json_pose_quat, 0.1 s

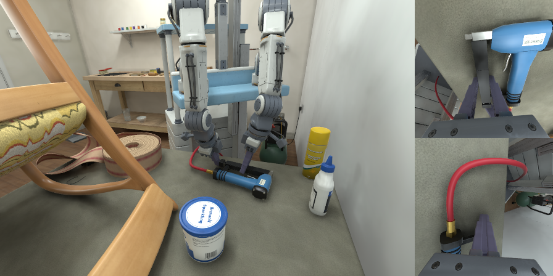R 528 -178 23, -34 37 -86, -58 64 50, 0. L 603 -102 22, -19 -17 -97, 67 -74 0, 24. Camera 1127 -414 417, -86 29 -41, 33 94 -4
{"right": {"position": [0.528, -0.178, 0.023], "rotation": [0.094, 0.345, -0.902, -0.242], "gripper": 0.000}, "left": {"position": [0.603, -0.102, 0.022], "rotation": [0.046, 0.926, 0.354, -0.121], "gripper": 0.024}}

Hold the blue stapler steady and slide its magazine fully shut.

{"right": {"position": [0.534, -0.172, 0.023], "rotation": [0.093, 0.345, -0.902, -0.243]}, "left": {"position": [0.603, -0.101, 0.021], "rotation": [0.047, 0.927, 0.353, -0.121], "gripper": 0.000}}
